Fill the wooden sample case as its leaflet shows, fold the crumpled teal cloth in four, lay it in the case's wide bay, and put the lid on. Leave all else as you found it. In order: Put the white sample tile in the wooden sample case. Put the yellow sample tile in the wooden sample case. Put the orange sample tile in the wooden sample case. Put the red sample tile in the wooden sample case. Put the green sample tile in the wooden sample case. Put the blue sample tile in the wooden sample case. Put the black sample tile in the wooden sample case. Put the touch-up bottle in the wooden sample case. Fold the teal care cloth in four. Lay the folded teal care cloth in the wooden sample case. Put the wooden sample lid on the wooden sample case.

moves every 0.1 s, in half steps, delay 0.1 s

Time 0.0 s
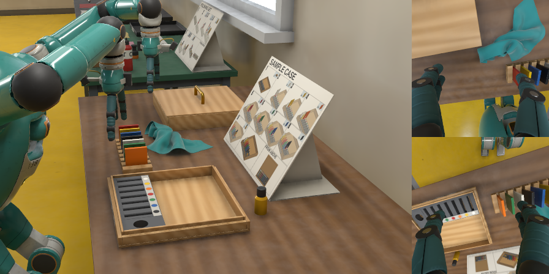C521 R443616573499600499500501600126t500425646i512574647m488574647e418572505 L458616671500600501500501400126t500575645i512426647m488426647e416571732

hold
R500494500e504504499 L500494500e503504501
R500480500e513508501 L500480500e510508500
R498464501e514502503 L498464501e513502501
R498452501501500497500e513494505 L498452501501500497500e513494498
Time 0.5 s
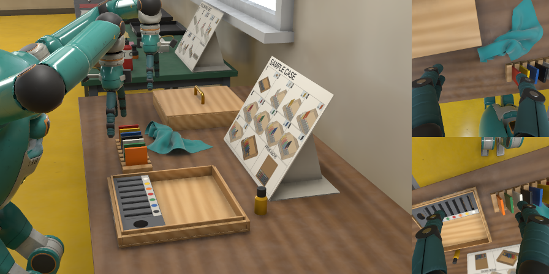C521 R443613573500600499500501600126t500425646i512574647m488574647e419573505 L458613671500600501500501400126t500575645i512426647m488426647e417571732

R499446498e512484506 L497444499e511484495
R499444498e507476507 L499444498e507474493
R498450501e503470508 L500450500e503470493
R500458500e499470506 L500458500e499470496
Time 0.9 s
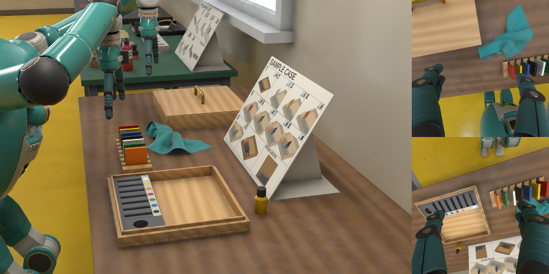C521 R442601573501600500500500600126t500425646i512574647m488574647e421569507 L457601671501600501500501400126t500575645i512426647m488426647e419568731

R500456500e497470507 L500456500e498468494
R500462500e496472505 L500462500e498470494
R500472500e497480507 L500472500e497480495
R503478501e496484505 L501480502e495482493
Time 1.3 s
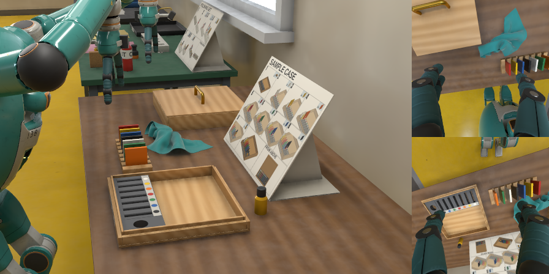C521 R442593573501600499500501600126t500425646i512574647m488574647e421563508 L457592671501600501500501400126t500575645i512426647m488426647e418561730

R503490501499500503500e496492505 L503492501499500503500e497490495
R503504501e501508504 L503506501e504506495
R502508499e504512502
hold
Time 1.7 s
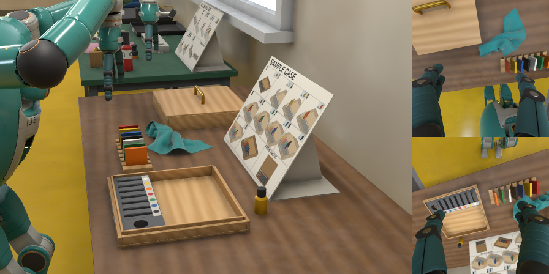C521 R443591573499600499500501600126t500425646i512574647m488574647e420562509 L458591672499600501500501400126t500575645i512426647m488426647e418560729

hold
L499496498
R503510515500498500500t500507500i500493500m500493500e503496505 L497498502500492500500t500492500i500508500m500508500e493490505
R508540543500492500500t500512500i500488500m500488500e512488518 L490498510500478500500t500492502i500502501m500502501e480474514
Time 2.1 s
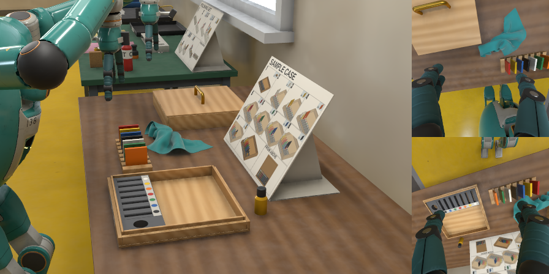C521 R443591574499600499500501600126t500425646i512573647m488573647e421562509 L458591671500600501501501400126t500575646i512426647m488426647e418560729

R509560566502488499500t500511500i500489500m500489500e523492533 L483496517500468500500t500490503i500508502m500508502e469462522
R509566574502486499500t500509499i500490499m500490499e533512545 L478498520500462500500t500498499i500504499m500504499e467470523
R511568573502486499500t500507500i500489500m500489500e538528552 L476496519500462500500i500503499m500503499
R511570573502486499500t500506500i500489500m500489500 L478498518500462500500t500501498i500501499m500501499
